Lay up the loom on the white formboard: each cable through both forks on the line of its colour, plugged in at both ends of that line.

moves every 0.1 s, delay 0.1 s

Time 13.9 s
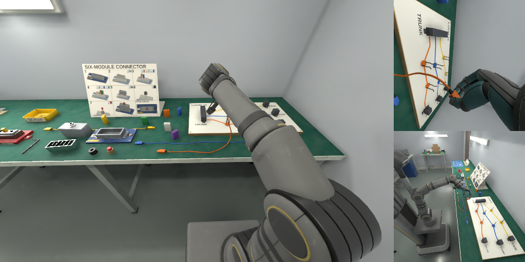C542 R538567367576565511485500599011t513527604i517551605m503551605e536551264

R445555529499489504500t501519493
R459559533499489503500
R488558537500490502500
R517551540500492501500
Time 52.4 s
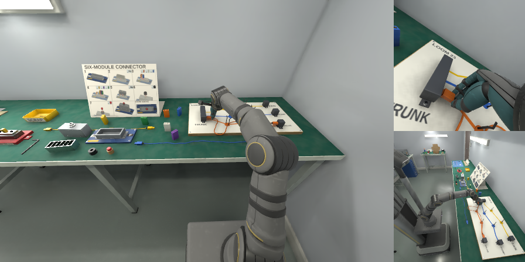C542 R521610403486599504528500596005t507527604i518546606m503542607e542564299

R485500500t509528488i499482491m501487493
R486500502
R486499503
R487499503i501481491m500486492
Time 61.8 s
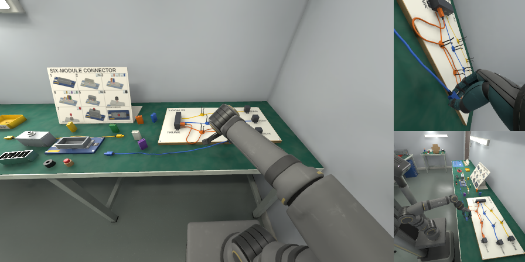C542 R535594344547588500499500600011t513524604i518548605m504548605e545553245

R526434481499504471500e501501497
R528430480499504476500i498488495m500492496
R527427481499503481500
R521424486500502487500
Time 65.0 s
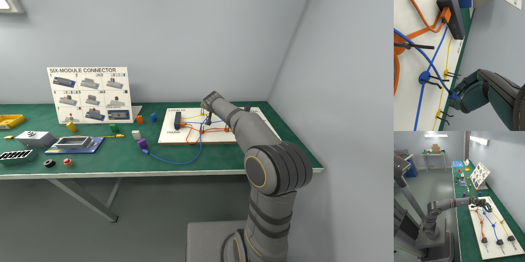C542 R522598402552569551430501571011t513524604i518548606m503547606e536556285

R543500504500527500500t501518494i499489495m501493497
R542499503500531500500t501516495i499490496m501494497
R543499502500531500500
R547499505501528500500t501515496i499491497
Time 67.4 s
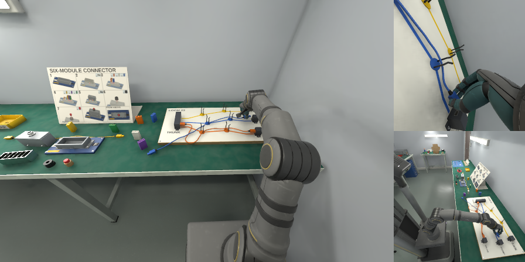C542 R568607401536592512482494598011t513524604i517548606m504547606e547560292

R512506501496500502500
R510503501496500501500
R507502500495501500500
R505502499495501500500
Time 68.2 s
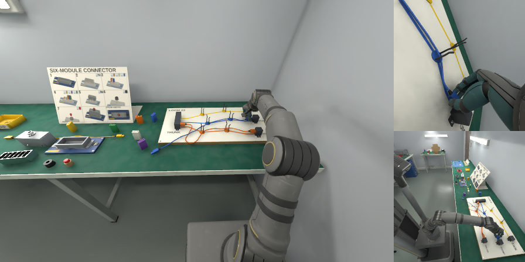C542 R572610400531595506482500598011t513524604i517548605m503547606e551562295

R508497499507501513500t500520493
R509496501502500511500m500492496
R508497502493500508500
R508498503485499504500
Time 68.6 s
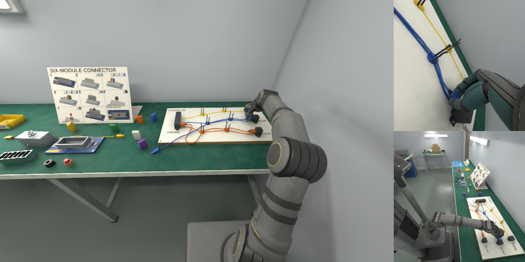C542 R573610400519598509482495598010t514525604i516549606m503547606e554562294

R507499502483499501500
R507500500492499500500
R507500499501500500500t497519494i501485494
R507500498506500500500
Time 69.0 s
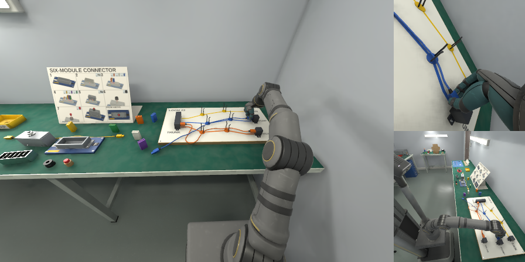C542 R574609401517599496481507598010t515525604i516549606m503547605e556569302

hold
hold
Rt496520493i497486494m501493497
hold
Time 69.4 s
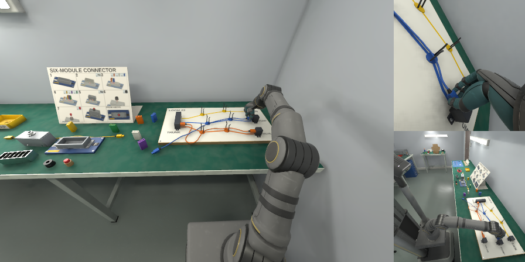C542 R574609400516599501481502598010t515525605i520548606m503547605e556566299

hold
R504500500t496515495i499489496m501495498
R502500500500501500500t498505499i500496499m500498499
Rt500499500i501500500m499500500
R500501501500502500500t500499500i500501500m499501500
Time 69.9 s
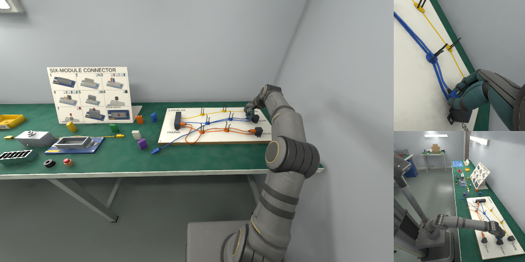C542 R574609400516599501481502598012t516524605i518549606m503548606e556566299

R498501500500507500500t500498500i500502500m500502500
R495500500501513500500t499498500i500502500m500503500
R493500500501518500500t499495499i500507499m500507499
R492499500501521501500t498496499m500508499
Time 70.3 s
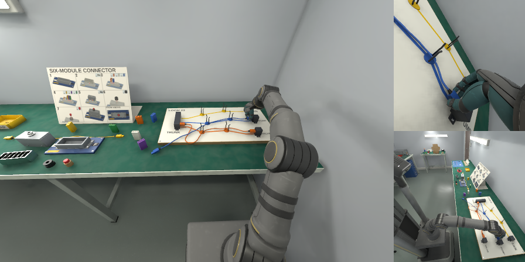C542 R573610400516599500488502599017t516522605i519552606m503550606e554566299

R492499500501522501500t498499500i499505500
R492499499501523501500t498501500i499502500
R492499499501523500500t499502500
R493499499501522500500
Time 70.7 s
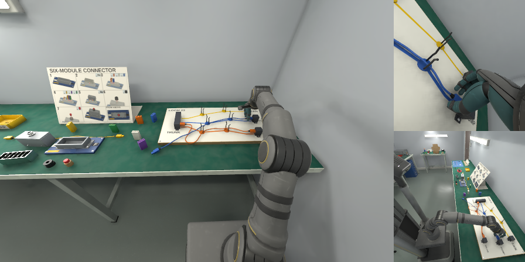C542 R571609400515599498511501599025t513520604i518558605m503557605e549564298

R495499500501517500500
hold
hold
hold
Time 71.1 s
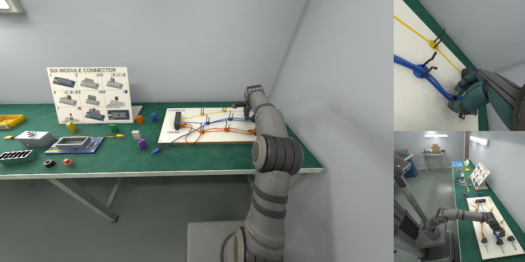C542 R569609400514599496528500596024t513521604i518558605m503558605e545564299

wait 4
R500500500
R499500500
hold
hold
hold
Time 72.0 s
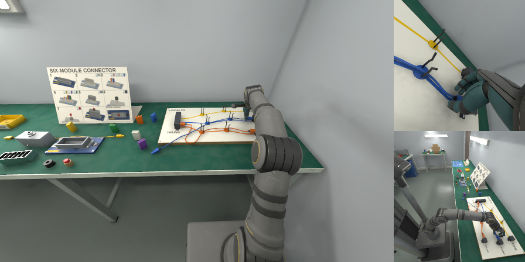C542 R569609400514599496528500596024t513521604i518558605m503558605e545564299

hold
R501501500t499504500i500495500m501496500
hold
R502502500t500504500i500495500m500496500
Rt500503500i500495500m500496500
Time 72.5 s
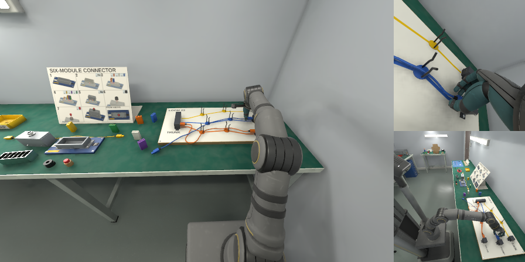C542 R569609400514599496528500596018t513524604i518553605m504555605e545564299

R503501500t500503500i500495500m500498500
R504501500t500503500i500494500m500501500
R504501500t500504500i500494500
R505501500t500499500i500494500
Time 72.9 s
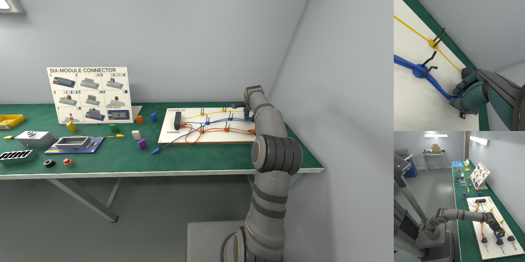C542 R570610400514599496528500596011t513527604i518547606m504554605e545564299

R506500500t500503499i500497498m500498499
R508500500t501513495i499492495m500494498
R510499500t502522491i499488493m500492497
R513498499t502524490i499486493m500492497
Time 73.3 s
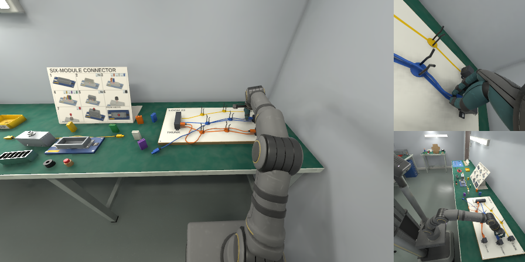C542 R570610400514599496528500596008t513528604i518543605m504553605e546564299

R514498497t502524489m500492497
R515499496
R517498496i500485493m501491497
R518498498t502523490m501491497
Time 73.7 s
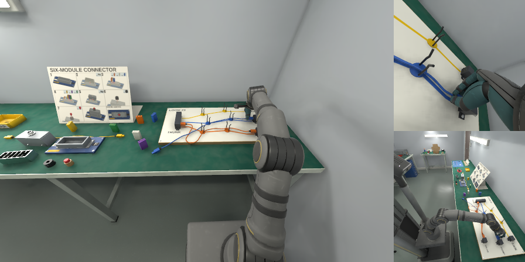C542 R572610400513599496527500596005t514531603i516544604m503553605e547564299

R519498500
R519498501i500484492m500491496
R516499501
hold
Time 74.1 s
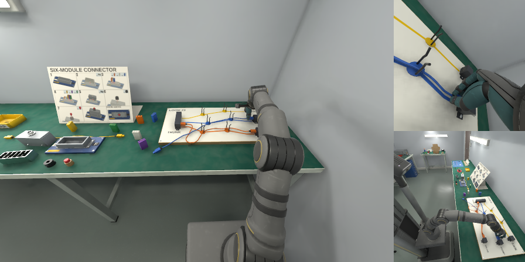C542 R573610401513599496527500596005t514529604i517542604m504551605e548565300

Rt502526489i499485493m500492497
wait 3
R510500499m501492497
R505500500t500517493i499495497m500498498
R500500500t499497499i500514501m500511500
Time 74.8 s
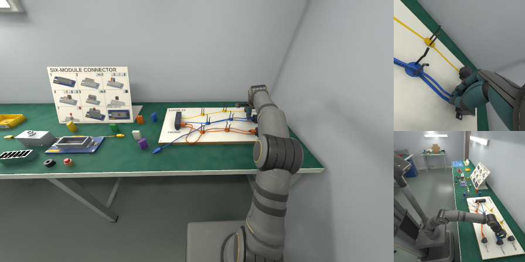C542 R573609401513599496527500596005t515528604i517541604m504550605e548565300

R495497500500501499500t498482500i501525501m500517500
R492479499500498501500t498479501i501525502m500518501
R485460497499494505500t498480500i500523500
R474447490500490511500t499492500i500509500m500505500
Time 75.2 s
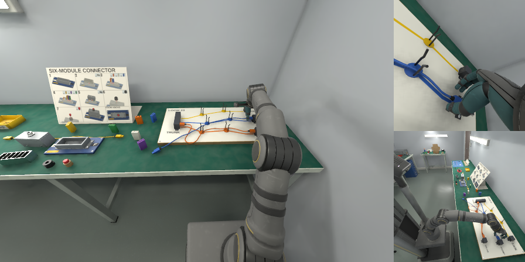C542 R571607401513599496527501596042t513512605i518565606m503568605e546565300

R464448483501487517500t500499500
R450461476503484523500i500499500
R439476470504483528500
R431489467504482531500
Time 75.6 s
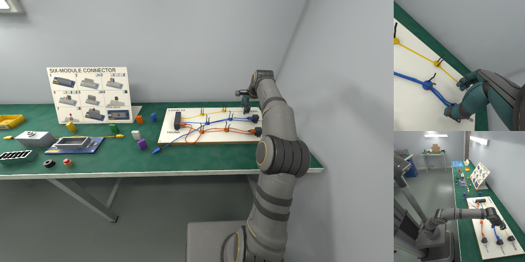C542 R559593396497600498514503599050t512508605i518571605m503570605e547563297

R427496465504482532500
R425499465504483533500
R425501465504483532500
R425502466503483531500
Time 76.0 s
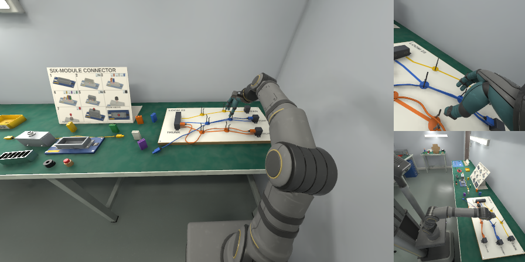C542 R537591387466594499495499600050t513508605i518570605m503570605e546556285

R426503466503483528500
R426503467502483525500
R426503467502484520500
R426504467501484514500
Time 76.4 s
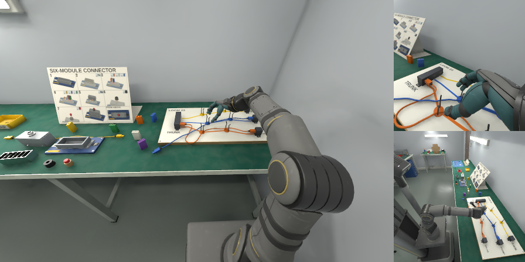C542 R514592377442581494479492597050t513508605i518570605m503570605e543553277

R426504468501484508500
R426505468500484500500
R426506469500484493500
R427509469500485488500
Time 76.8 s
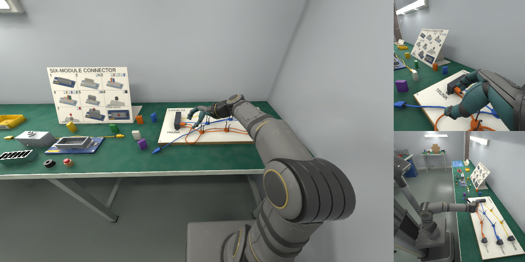C542 R494592368436576486466489593050t513508605i518570605m503570605e540552274

R430512470500485485500
R434518473500486485500
R441521476500487486500
R458518482500491489500
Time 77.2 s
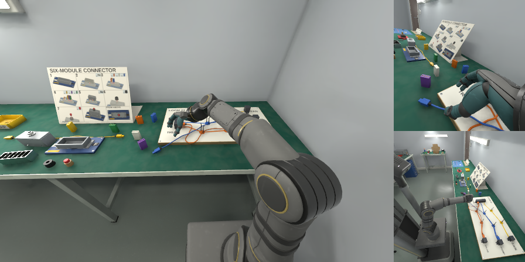C542 R473596359450584477451495587050t513508605i518570605m503570605e537552275

R475511490
hold
R497501499
hold
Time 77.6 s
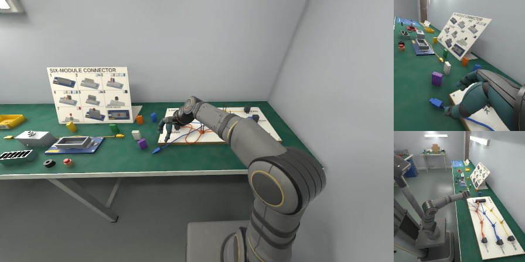C542 R463601355460588473444500583050t513508605i518570605m503570605e535553278

hold
R495510495505501492500t500502500i500497500m500497500
R489519491510502484500t500508500i500491500m500492500
R483526487514504478500t500501500i500498500m500498500
R482527486516504476500t500508499i500495499m500498499
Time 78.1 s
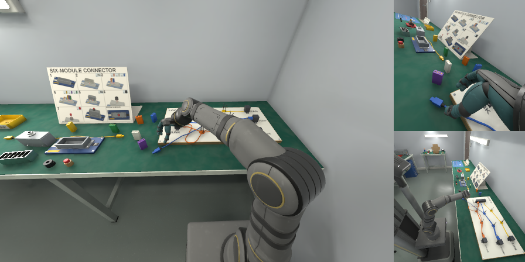C542 R461603354465591476444501583044t513510605i518567605m503567605e535553278

R483526487516504476500t500501500i500498500m500498500
R484524488516504477500t500504500i500495500m500495500
R487520490515504479500t500504500
R489517492513503481500m500499500
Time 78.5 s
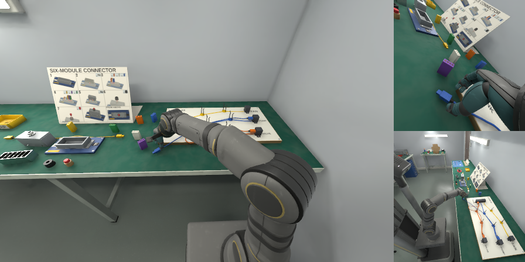C542 R457612350489599491448501586036t513515605i518562605m504564605e531553276

R493513495511502485500t501515497i499492498m500496499
R495509498508502490500t500502500i500499500m500499500
R498505500t501510498i500493499m500495499
Rt499494501i500503501m500500501
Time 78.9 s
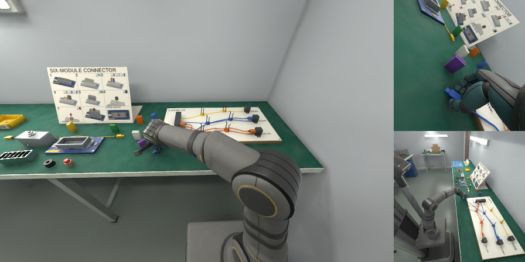C542 R455617348506600503451500587021t513525603i517556604m504560605e527554277

hold
hold
R501500500
Rt500499500i500501500
